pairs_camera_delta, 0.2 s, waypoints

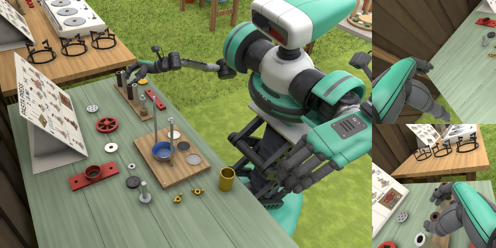R -248 -198 1284, -72 69 6, -51 -59 62, 42, tips 15 18 124, 24 76 126, 7 75 125, -10 40 67, -21 39 59. L 226 85 525, -3 74 67, 97 -13 19, 96, tips 15 12 123, 21 -106 124, 4 -106 125, -13 -107 122, -28 -104 102. Base. Camera 1592, 3 -74 -67

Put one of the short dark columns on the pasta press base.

R: position x=-4 y=+14 z=+14 grip=-5 thumb thumb_x=+0 thumb_y=+4 thumb_z=+0 index index_x=+0 index_y=-2 index_z=+0 middle middle_x=+0 middle_y=-2 middle_z=+0 ring ring_x=+0 ring_y=+0 ring_z=-1 little little_x=+0 little_y=+0 little_z=+0 | L: position x=+0 y=+0 z=+0 | base forward=+0 left=+0 turn_left=+0.0
